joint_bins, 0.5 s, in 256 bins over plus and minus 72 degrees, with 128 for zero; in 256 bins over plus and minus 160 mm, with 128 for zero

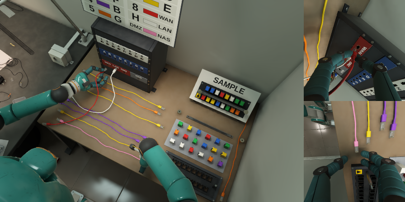R joints 88 79 -103 118 85 -58 56, 373 -302 59, -1 1 -100, 100 1 -1, 31, tips 0 -24 146, 12 23 147, -12 23 147. L joints 38 28 -34 92 -7 -34 -99, 649 95 117, 92 -30 -25, 37 47 80, 12, tips 0 7 145, 12 -11 143, -12 -33 147. Torso joints 481. Base. Camera 158 -394 1171, 40 17 -90, 46 -89 3

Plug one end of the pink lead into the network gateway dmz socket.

128 128 128 128 128 128 128 62 128 128 128 128 128 128 128 128 128 130 127 128 124 129 130 128 0 128 128 128 128 128 128 128 128 128 128 128 128 128
